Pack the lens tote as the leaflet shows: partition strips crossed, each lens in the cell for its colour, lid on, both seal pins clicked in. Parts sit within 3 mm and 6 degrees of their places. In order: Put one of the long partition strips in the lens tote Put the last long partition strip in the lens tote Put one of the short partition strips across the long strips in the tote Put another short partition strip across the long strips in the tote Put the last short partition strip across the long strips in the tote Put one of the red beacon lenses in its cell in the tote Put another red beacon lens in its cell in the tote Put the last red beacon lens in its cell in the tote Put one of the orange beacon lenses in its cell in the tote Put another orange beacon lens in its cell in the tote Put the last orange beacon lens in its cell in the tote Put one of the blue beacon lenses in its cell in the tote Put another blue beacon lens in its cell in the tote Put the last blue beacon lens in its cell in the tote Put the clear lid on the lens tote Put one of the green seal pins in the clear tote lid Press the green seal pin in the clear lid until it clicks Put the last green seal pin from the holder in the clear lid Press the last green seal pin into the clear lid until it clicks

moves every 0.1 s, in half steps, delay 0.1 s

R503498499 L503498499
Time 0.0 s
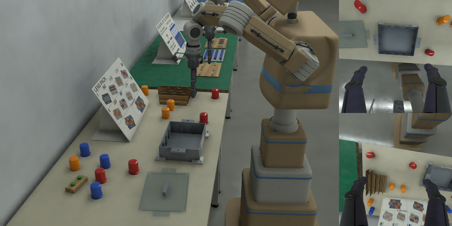C528 R537656699500600501492501400126t500426646i500574647e573574739 L514658610500600500508500600126t500575646i500426647e549579568

R503492499e489508503 L503492499
R503478499e477512510 L503478499e495488502
R503462499e468506513 L503460499e493474501
R503450499e474488507 L504450497e493464501
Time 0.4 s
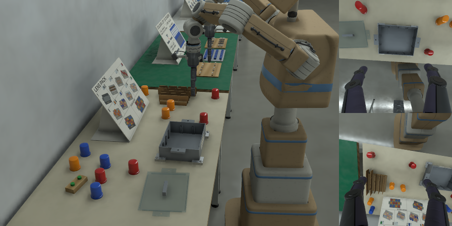C528 R537652699500600500492500400126t500426646i500574647e570575741 L514654611500600500509500600126t500575646i500426647e548576568

R503442499e487468500 L504444497e495460504
R504446497e496458495 L504446497e495464504
R504452497e497458494 L503452499e493468505
R503468499e495468497 L503470499e490478502
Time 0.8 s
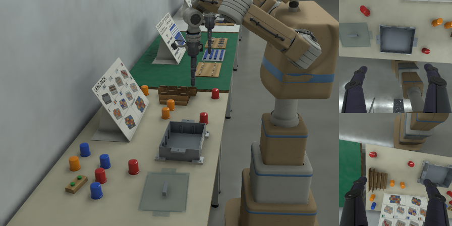C528 R537642699500600500492500400126t500426646i500574647e569567741 L514644610500600500508500600126t500575646i500426647e548568568

Le492494503
hold
L504498497
hold
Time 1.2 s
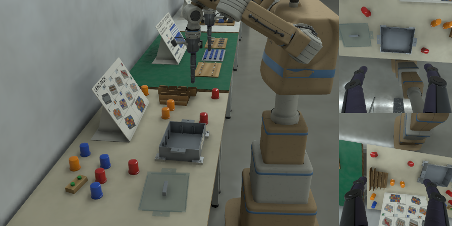C528 R537640699501600500492501400126t500426646i500574647e569566742 L514642610500600500508500600126t500575646i500426647e547567568

hold
B500500502
B500499510
B501498523
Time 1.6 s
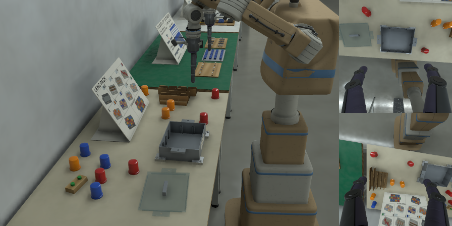C528 R536640698500600500493500400126t500426646i500574647e568565741 L514642609500600500507500600126t500575646i500426647e548567567

B502497538
B502497552
B502496564
B503495571
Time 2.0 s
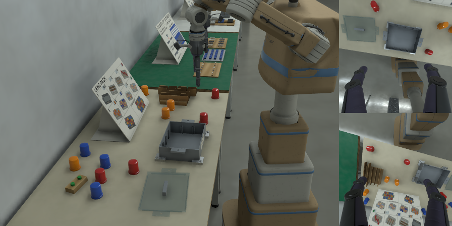C528 R528640688500600500506500400126t500426646i500574647e554565735 L518642597500600500494500600126t500575646i500426647e557567560

B503495577
B503495578
B503495575
B503495570
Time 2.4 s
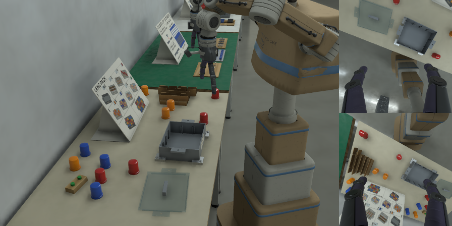C528 R519640669500600501528501404126t500426646i500574647e533565720 L529642578500600500472500596126t500575646i500426647e575567550

B502496562
B502497550
B501497537
B501498521
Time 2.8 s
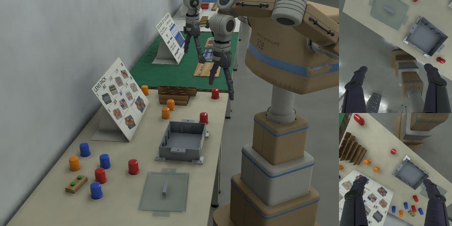C528 R515640655500600501542501409126t500426646i500574647e521565708 L538642566500600500459500591126t500575646i500426647e588567546

hold
hold
hold
hold
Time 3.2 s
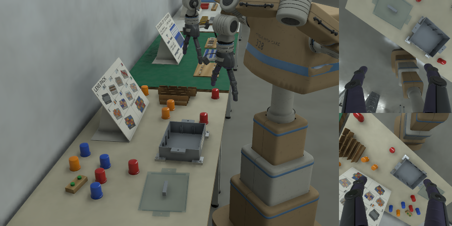C528 R514640654500600501543501410126t500426646i500574647e520565707 L539642566500600500457500590126t500575646i500426647e589567546

R499512524500482500500t500510500i500490500e503498520 L516510477500490500500e512500481 B500500500
R491528552500464500500t500512500i500488500e507494547 L531522453500478500500e529496461
R484542578500446500500t500511500i500489500e512494567 L545532431500470500500e545494449
R482550592500438500500t500508499i500490499e512506576 L550536425499466502500e546500445
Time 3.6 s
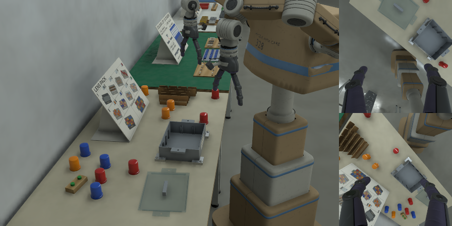C528 R512646663500600501562500422109t500437646i500562647e522564715 L544647557500600500446500584126t500575646i500426647e594566539

R481554598499432502500t500506500i500489500e505524581 L547538432500468500500e539514446
R479556602499430502500t500506500i500489500e502538582 L538534445500474500500e528520456
R478556603500428500500t500506500i500488500 L526530464500484500500
R479556602502430501500t500507500i500489500 L515524481500492500500
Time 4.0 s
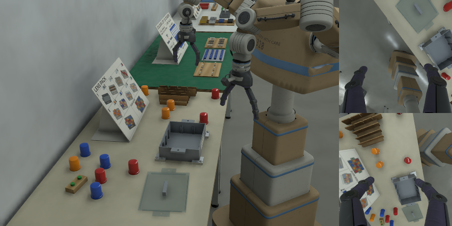C528 R507658683501600500592499460090t500444646i500550647e523571733 L551654546500600500432500573126t500575646i500426647e601569529

R478556603501428503500t500507500i500489500 L509514491
R478556603501428503500t500508500i500488500 L504506497
R479554602501430503500t500508500i500488500
R478556603503430504500t500508500i500488500
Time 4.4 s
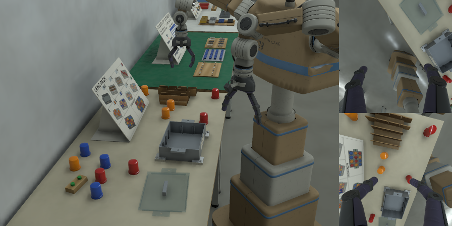C528 R502670704501600499600499509067t500454646i500537647e528584749 L552656545500600500430500572126t500575646i500426647e602570528

R477554601503430504500t500508500i500488500
R477554601503430504500t500508500i500488500e528566546
R477554601504430502500t500512500i500487500e528566542
R477556605504430502500t500512500i500487500e527558534
